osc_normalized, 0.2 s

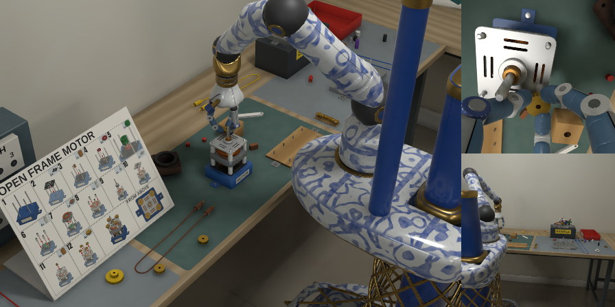R 455 76 133, 0 1 -100, 93 -37 -1, 17, tips 0 -16 146, 16 2 145, -12 13 146. Base. Camera -522 1298 1257, 49 -62 -61, -79 -62 0

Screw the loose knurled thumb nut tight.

[0.003, -0.003, 0.000, 0.001, 0.000, -0.029, 0.98, 0.006, 0.032, -0.025, -0.036, -0.009, -0.031, 0.024, -0.034, -0.037, 0.000, 0.000, 0.000]
